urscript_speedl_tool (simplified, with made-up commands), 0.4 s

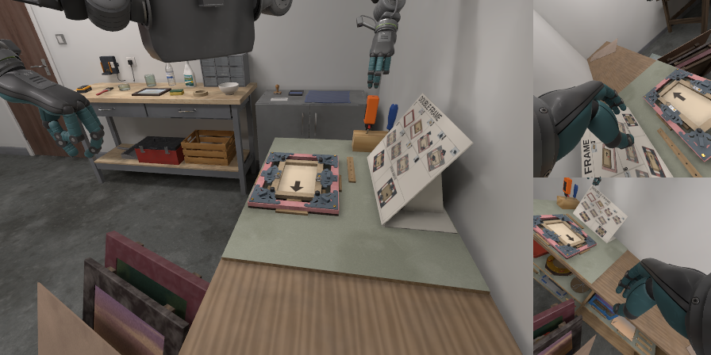R -335 195 446, 0 100 0, 100 0 -3, 20, tips 15 29 124, 24 65 125, 6 64 125, -10 40 66. L 321 205 889, 2 100 -1, 34 0 94, 50, tips 15 -14 124, 24 -79 125, 6 -80 125, -10 -41 66. Base. Camera 1392, -2 52 86, 100 5 0

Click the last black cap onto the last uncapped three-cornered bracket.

right: speedl(in_tool([0.000, 0.000, 0.000, 0.00, 0.00, 0.00]), a=5)
right: rq_move(202)
right: set_thumb([0.000, 0.000, 0.000])
right: set_index([0.000, 0.000, 0.000])
right: set_middle([0.000, 0.000, 0.000])
right: set_ring([0.000, 0.000, 0.000])
left: speedl(in_tool([-0.026, 0.000, -0.021, 0.00, 0.00, 0.08]), a=5)
left: rq_move(122)
left: set_thumb([0.000, 0.000, 0.000])
left: set_index([0.000, 0.000, 0.000])
left: set_middle([0.000, 0.000, 0.000])
left: set_ring([0.000, 0.000, 0.000])
set_base([0.000, 0.000, 0.000])
